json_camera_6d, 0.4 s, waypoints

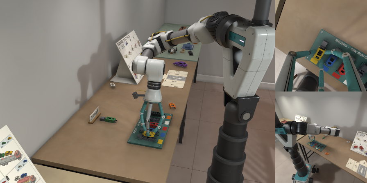R 52 183 1312, -9 97 22, 24 -19 95, 28, tips 0 -24 199, 15 10 200, -15 10 200. Base. Camera 746, 3 -91 -41
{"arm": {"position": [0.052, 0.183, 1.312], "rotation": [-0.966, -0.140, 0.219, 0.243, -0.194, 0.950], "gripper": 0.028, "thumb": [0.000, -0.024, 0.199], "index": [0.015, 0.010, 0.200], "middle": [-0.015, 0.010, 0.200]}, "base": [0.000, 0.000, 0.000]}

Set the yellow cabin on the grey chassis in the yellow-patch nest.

{"arm": {"position": [0.051, 0.189, 1.311], "rotation": [-0.966, -0.136, 0.220, 0.249, -0.254, 0.935], "gripper": 0.013, "thumb": [0.000, -0.007, 0.194], "index": [0.007, -0.001, 0.196], "middle": [-0.008, -0.001, 0.196]}, "base": [0.000, -0.001, 0.000]}
